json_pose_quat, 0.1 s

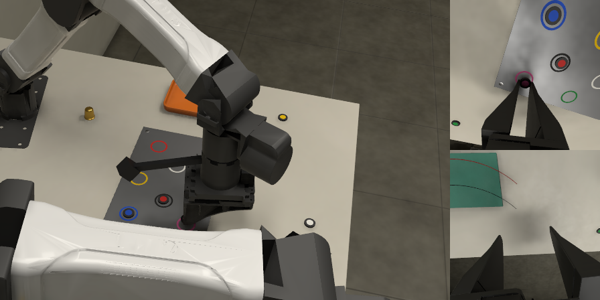R 399 -295 128, -4 6 -100, 2 100 6, 75. L 370 52 23, 1 0 -100, 1 100 0, 17. Camera 359 -603 804, 6 71 -70, 100 -1 8
{"right": {"position": [0.399, -0.295, 0.128], "rotation": [0.023, -0.008, -0.999, -0.029], "gripper": 0.075}, "left": {"position": [0.370, 0.052, 0.023], "rotation": [0.007, 0.004, 1.000, 0.001], "gripper": 0.017}}

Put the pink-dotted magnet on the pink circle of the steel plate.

{"left": {"position": [0.370, 0.051, 0.019], "gripper": 0.033}}
